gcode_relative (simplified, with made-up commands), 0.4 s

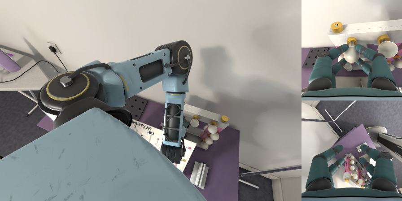R 464 -262 1183, 0 0 -100, -100 9 0, 39, tips 18 -27 131, 19 28 131, -19 27 131, -19 -27 131. L 371 196 1022, 71 47 -52, 50 -86 -11, 13, tips 19 14 130, 19 -15 130, -19 -15 130, -19 15 130. Base. Head 52 56. Camera 98 55 1603, 34 44 -83, 79 -61 0

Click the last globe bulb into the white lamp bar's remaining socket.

T2 G91 G1 X2.7 Y1.5 Z-0.6 A0.0 B0.0 C0.0 S0.0
T2 M100 (index) 0.0 2.0 -1.5
T2 M100 (middle) 0.0 2.0 -1.0
T2 M100 (ring) 0.0 -2.0 -1.5
